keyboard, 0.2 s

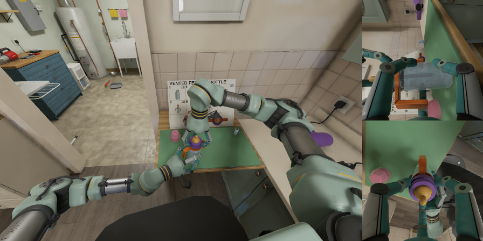R 64 442 362, -1 100 -1, -2 -1 -100, 54, tips 0 -35 146, 31 17 146, -30 17 146. L 69 521 340, 81 13 57, 20 86 -47, 58, tips 0 31 144, 23 -8 144, -49 -27 146. Base. Camera 594, 0 66 75, 100 0 0

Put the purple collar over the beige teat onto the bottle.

R> e23 x15 index 0 1 1 middle 0 -1 -1 L> x15
